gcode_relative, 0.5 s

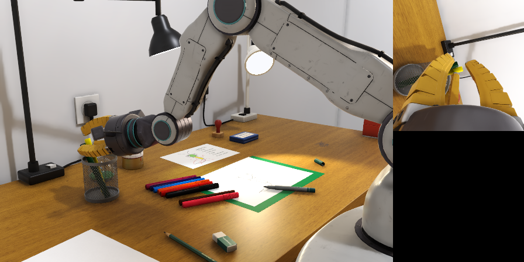R 712 141 138, 94 20 -26, 25 5 97, 29. Camera -82 627 393, 66 -71 -25, -73 -68 -1

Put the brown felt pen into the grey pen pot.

G91 G1 X-49.9 Y-26.2 Z17.8 A-6.6 B4.2 C0.2 S36.8
